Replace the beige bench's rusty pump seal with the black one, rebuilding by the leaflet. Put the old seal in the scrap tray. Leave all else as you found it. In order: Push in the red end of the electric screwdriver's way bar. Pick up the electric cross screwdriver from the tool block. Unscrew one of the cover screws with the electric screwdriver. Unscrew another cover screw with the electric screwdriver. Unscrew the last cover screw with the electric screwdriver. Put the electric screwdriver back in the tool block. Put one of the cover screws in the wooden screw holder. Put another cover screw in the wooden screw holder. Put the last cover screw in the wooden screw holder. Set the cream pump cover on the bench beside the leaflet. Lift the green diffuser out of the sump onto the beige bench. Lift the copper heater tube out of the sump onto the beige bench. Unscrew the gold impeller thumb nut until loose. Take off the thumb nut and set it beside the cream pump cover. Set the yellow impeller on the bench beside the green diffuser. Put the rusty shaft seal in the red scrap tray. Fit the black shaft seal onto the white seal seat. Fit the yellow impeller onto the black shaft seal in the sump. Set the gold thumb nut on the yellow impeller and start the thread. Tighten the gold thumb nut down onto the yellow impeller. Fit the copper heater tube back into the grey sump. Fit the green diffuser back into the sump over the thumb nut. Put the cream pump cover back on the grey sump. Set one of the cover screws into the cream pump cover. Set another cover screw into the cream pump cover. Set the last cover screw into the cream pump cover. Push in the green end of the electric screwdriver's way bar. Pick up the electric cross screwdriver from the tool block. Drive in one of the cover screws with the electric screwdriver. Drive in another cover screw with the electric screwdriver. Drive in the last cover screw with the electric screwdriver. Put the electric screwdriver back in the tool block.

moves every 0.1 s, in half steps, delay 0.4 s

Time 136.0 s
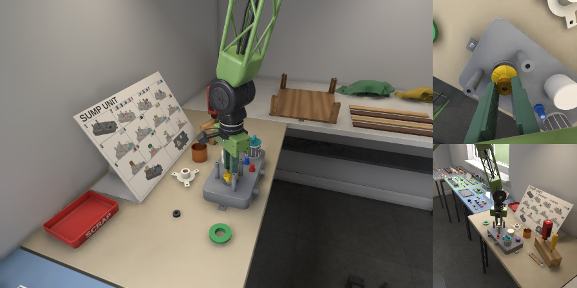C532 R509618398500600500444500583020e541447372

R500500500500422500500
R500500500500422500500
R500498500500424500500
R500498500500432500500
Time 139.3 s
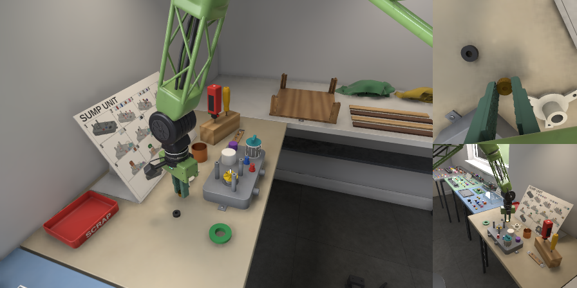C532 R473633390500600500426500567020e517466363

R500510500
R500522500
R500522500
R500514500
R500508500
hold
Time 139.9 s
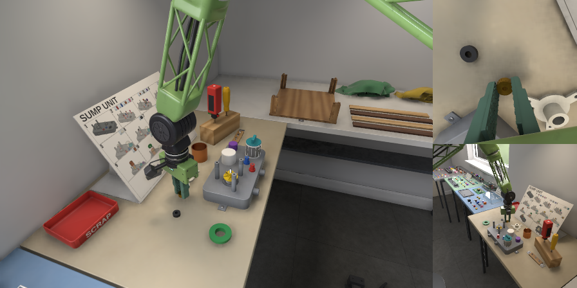C532 R473635390500600500426500567020e517467363

hold
R500502500500502500512
hold
hold
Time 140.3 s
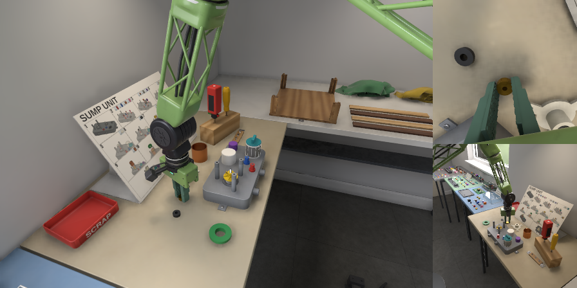C532 R473638390500600500426500567020e515470364

hold
hold
hold
R500478500
R502452501
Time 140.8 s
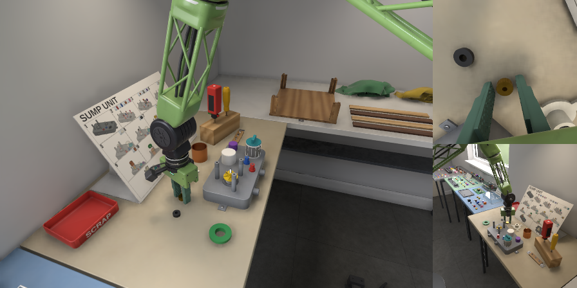C532 R473638390500600500427500568032e515470364

R503430500
R506420502500506500500
R519418505500518500500
R535422507500532500494
R553442510498548499500
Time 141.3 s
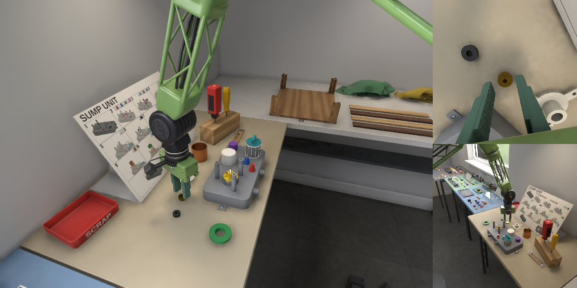C532 R473631390500600500427500568032e517466363

R565462515498560499500
R571480517500564500500
R572490515500566500500
R570494514500566500500
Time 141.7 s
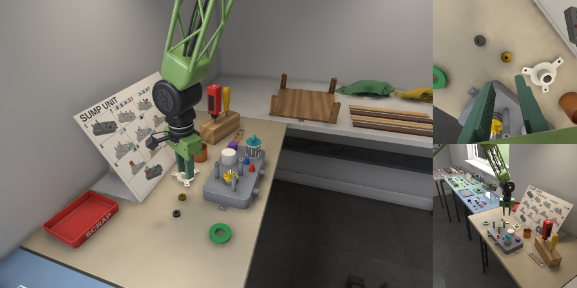C532 R479613391500600501441499581027e527452360

R571494517500564500500
R569502516498562499500
R560514514498558499500
R537530508500536500500
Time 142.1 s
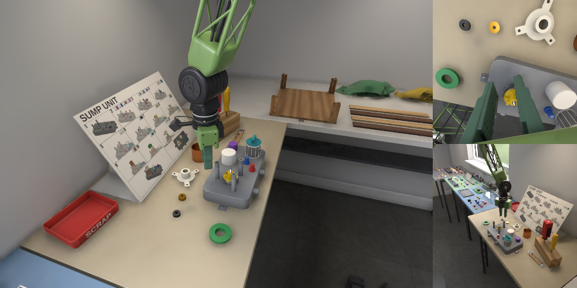C532 R494609395500600500487500599026e537444363

R513538503500512500500
R503528500
hold
hold
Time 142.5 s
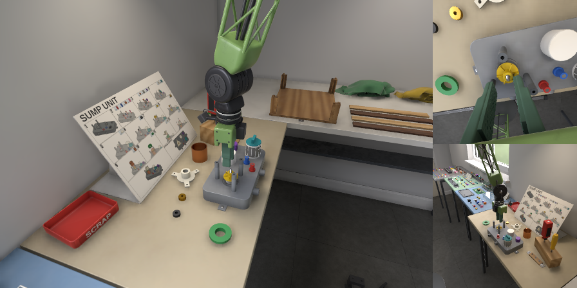C532 R508611398500600500531500595026e544441368

hold
hold
hold
hold
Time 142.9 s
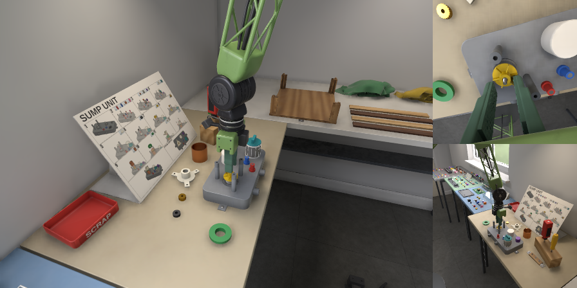C532 R509615398500600500533500594026e542445371

hold
R500514500
R500526500
R500528500
R500520500
R500512500
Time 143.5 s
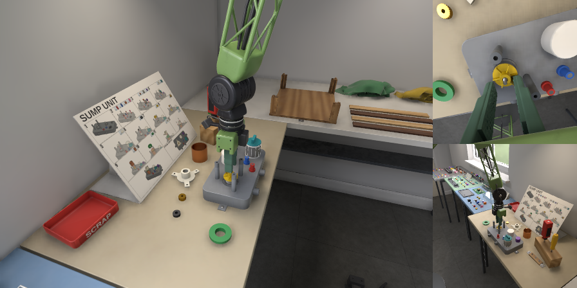C532 R509616398500600500533500594026e542445371

hold
hold
R500500500500500500483
hold
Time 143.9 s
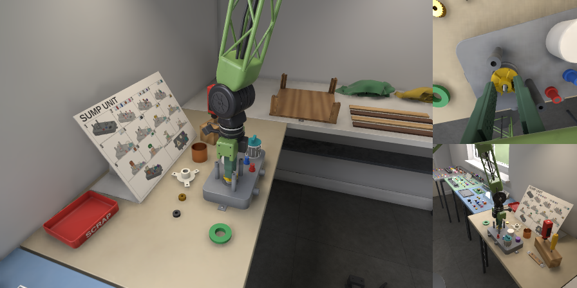C532 R509621398500600500533500594026e540449373

hold
hold
hold
hold
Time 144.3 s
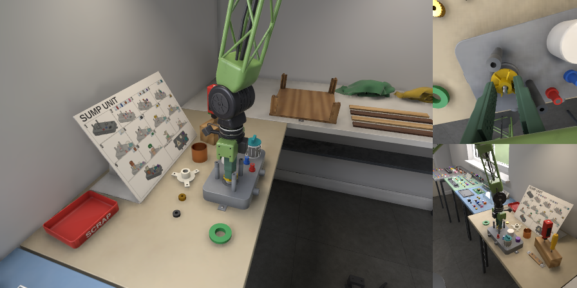C532 R509622398500600500533500594026e540449373

hold
hold
hold
hold
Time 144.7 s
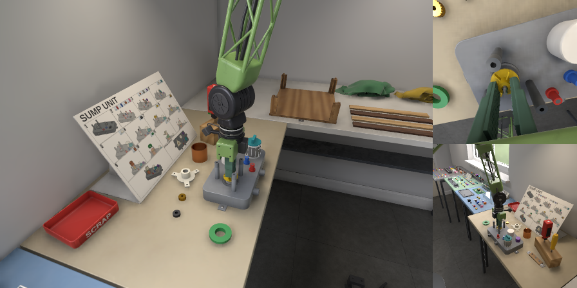C532 R509621398500600500533500594017e540449373

R500480500
R500460500
R501446498
R495442496
R482448478
R463462456
R447490441
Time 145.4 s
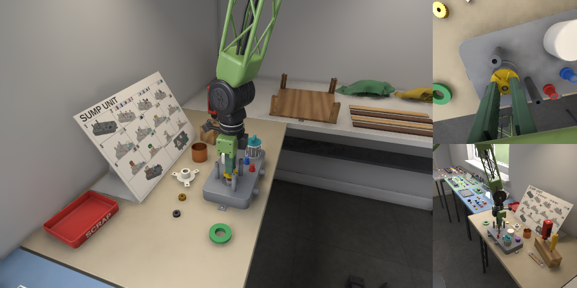C532 R509617398500600500533500594017e542446371

R440514433
R437528431
R440534433
R450544444
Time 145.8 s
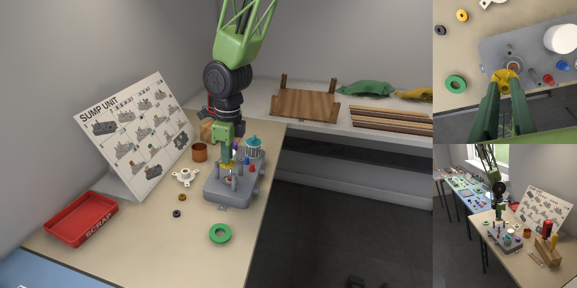C532 R505606393500600500533500594017e544438363

R459556455
R472566468
R485566481
R492558491
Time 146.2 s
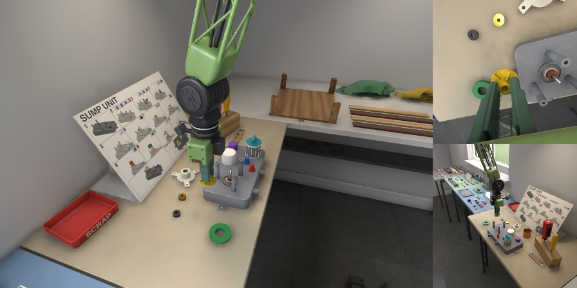C532 R492611378500600500533500594017e533443353

R497546498
R500524500
hold
hold
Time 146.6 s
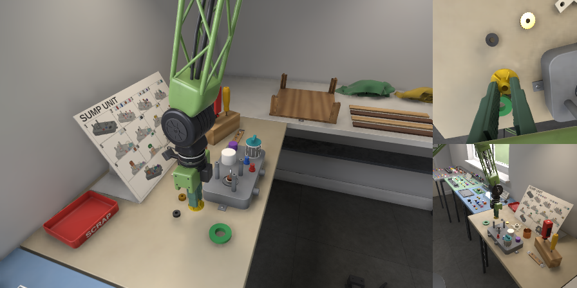C532 R485625370500600500533500594017e521453352

hold
hold
hold
hold
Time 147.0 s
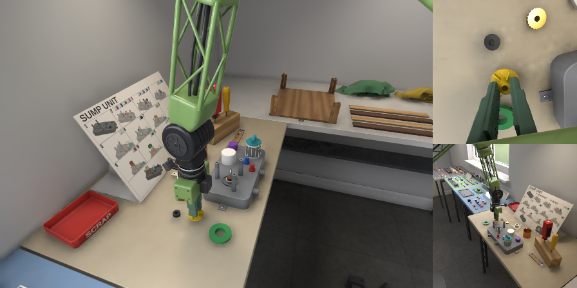C532 R485631370500600500533500594017e518458353

R500512500
R500522500
R499522502
R500516500
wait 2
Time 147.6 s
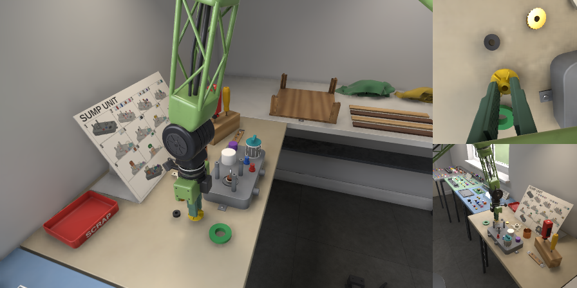C532 R485632370500600500533500594017e517459353

hold
R500502500
hold
hold
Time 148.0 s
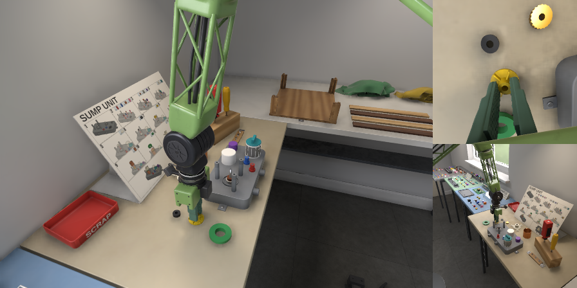C532 R485635370500600500533500594017e516462354

R500500500500500500510
R500500500500500500509
hold
hold
hold
